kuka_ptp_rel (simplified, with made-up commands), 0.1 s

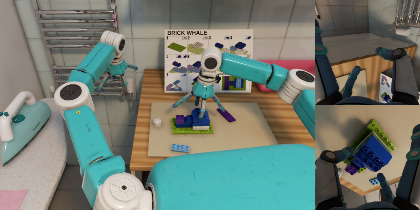R joints 99 30 -63 80 96 -95 -102, 496 -20 89, 1 12 -99, -99 12 0, 70, tips 0 -45 123, 93 0 111, 0 39 123, -95 0 110. L joints 100 48 -69 55 -95 86 62, 682 281 139, 36 0 -93, 77 56 30, 46, tips 0 30 123, 96 0 108, 0 -30 123, -96 0 109. Torso joints 299. Base. Camera -261 229 667, 81 -10 -58, -13 -99 -1

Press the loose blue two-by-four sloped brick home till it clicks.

R: PTP_REL {A1 0.24, A2 -0.45, A3 -0.13, A4 -0.72, A5 0.19, A6 -0.44, A7 -0.19}
R: GRIP(60.0)
R: SET_thumb({thumb_x 0.0, thumb_y -1.8, thumb_z 0.0})
R: SET_middle({middle_x 0.0, middle_y -2.7, middle_z 0.1})
L: GRIP(46.0)
